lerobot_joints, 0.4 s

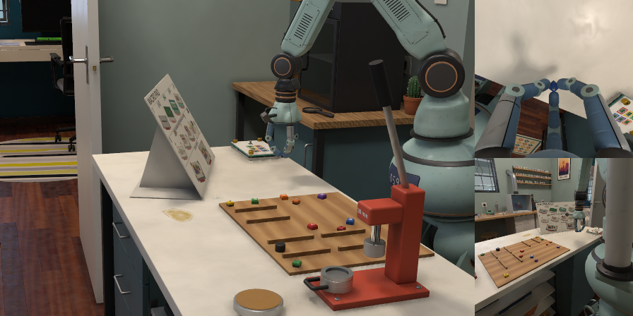R joints 33 27 122 10 26 48, 323 -225 76, 0 1 -100, -1 -100 -1, 15, tips 0 -15 146, 13 7 147, -14 8 146. Torso joints 285. Base. Camera 1094 1587 590, -32 -91 -26, -95 32 2
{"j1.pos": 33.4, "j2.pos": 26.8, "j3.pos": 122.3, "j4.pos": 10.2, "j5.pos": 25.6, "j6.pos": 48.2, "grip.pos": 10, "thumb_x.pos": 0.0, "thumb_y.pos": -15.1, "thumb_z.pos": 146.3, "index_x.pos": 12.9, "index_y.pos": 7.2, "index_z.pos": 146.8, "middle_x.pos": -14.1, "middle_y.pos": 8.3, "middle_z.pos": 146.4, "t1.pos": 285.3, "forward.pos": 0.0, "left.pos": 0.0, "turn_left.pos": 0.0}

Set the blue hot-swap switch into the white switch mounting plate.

{"j1.pos": 46.1, "j2.pos": 33.2, "j3.pos": 110.0, "j4.pos": 9.6, "j5.pos": 32.3, "j6.pos": 28.3, "grip.pos": 0, "thumb_x.pos": 0.0, "thumb_y.pos": -12.5, "thumb_z.pos": 145.1, "index_x.pos": 8.5, "index_y.pos": 5.0, "index_z.pos": 144.6, "middle_x.pos": -10.3, "middle_y.pos": 6.4, "middle_z.pos": 144.7, "t1.pos": 285.3, "forward.pos": 0.0, "left.pos": 0.0, "turn_left.pos": 0.0}
